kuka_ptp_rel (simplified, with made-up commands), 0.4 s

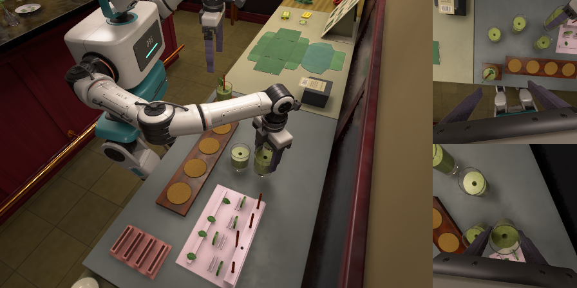R joints 94 28 -93 59 -87 91 -9, 600 -236 109, 0 0 -100, 64 -77 0, 71. L joints 123 20 -90 97 123 -97 79, 371 40 299, 0 0 -100, 0 -100 0, 128. Torso joints 322. Camera 563 -727 760, -16 62 -77, 97 22 -3

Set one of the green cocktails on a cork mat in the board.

R: PTP_REL {A1 1.85, A2 17.41, A3 0.65, A4 20.97, A5 0.14, A6 1.70, A7 3.63}
R: GRIP(64.7)
L: PTP_REL {A1 -0.03, A2 0.14, A3 0.00, A4 0.08, A5 -0.02, A6 0.02, A7 -0.06}
